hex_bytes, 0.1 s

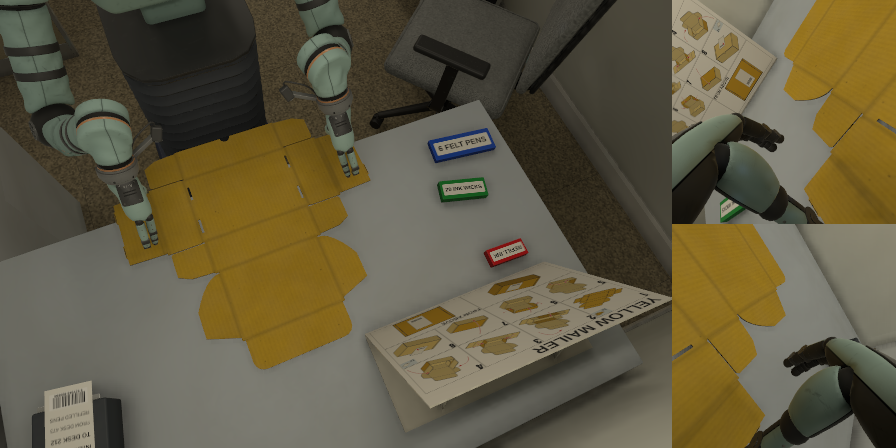R -307 842 345, -20 98 7, 39 14 -91, 81, tips 13 -10 103, 18 89 104, 3 89 105. L 60 842 501, 9 98 19, -39 -14 91, 81, tips 13 10 103, 18 -89 104, 3 -90 105. Base. Camera 1760, 6 93 38, 100 -6 0

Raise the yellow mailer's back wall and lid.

7D68117F07CC8788140008008008008008008008008008008D78308588328238C9000800800800800800800800800800800800800
